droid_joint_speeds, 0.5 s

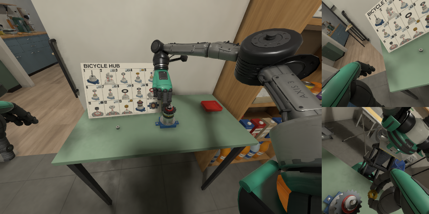R joints 124 33 -124 67 142 -110 -135, 490 -230 173, 0 -1 -100, -96 28 0, 17, tips 15 29 124, 23 62 125, 6 61 125, -10 43 56, -22 42 51. L joints 59 58 -30 132 59 -101 51, 451 212 195, 0 0 -100, -100 0 0, 96, tips 15 12 123, 21 -106 124, 4 -106 125, -13 -107 122, -28 -104 102. Torso joints 233. Base. Camera 143 -37 448, 71 -36 -61, -41 -91 6

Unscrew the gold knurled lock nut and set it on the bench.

[-0.30, 0.26, 0.24, 0.64, -0.09, 0.82, 0.93, 0.98, -0.002, -0.002, 0.000, 0.000, 0.000, 0.000, 0.000, 0.000, 0.000, 0.000, 0.000, 0.000, 0.000, 0.000, 0.000, 0.01, 0.00, 0.00, 0.00, 0.00, -0.01, 0.00, 0.00, 0.000, 0.000, 0.000, 0.000, 0.000, 0.000, 0.000, 0.000, 0.000, 0.000, 0.000, 0.000, 0.000, 0.000, 0.000, -0.001, 0.000, 0.000, 0.000]
